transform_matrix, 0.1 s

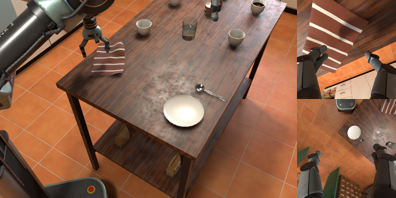R 623 -13 592, 0 0 -100, 0 100 0, 126, tips 0 -75 146, 12 74 147, -12 74 147. L 319 486 75, 0 0 -100, -98 -20 0, 95, tips 0 56 146, 12 -56 147, -12 -55 146. Camera 357 -608 951, 13 64 -76, 98 -21 -1
right matrix: -1.000 0.000 -0.003 0.623 0.000 1.000 -0.002 -0.013 0.003 -0.002 -1.000 0.592; gripper: 0.126; thumb: 0.000 -0.075 0.146; index: 0.012 0.074 0.147; middle: -0.012 0.074 0.147
left matrix: 0.204 -0.979 -0.002 0.319 -0.979 -0.204 -0.003 0.486 0.002 0.003 -1.000 0.075; gripper: 0.095; thumb: 0.000 0.056 0.146; index: 0.012 -0.056 0.147; middle: -0.012 -0.055 0.146

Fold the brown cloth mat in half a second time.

right matrix: -1.000 0.000 -0.003 0.622 0.000 1.000 -0.003 -0.014 0.003 -0.003 -1.000 0.592
left matrix: 0.039 -0.999 0.003 0.323 -0.999 -0.039 -0.001 0.489 0.001 -0.003 -1.000 0.076; thumb: 0.000 0.056 0.145; index: 0.012 -0.056 0.146; middle: -0.012 -0.056 0.146
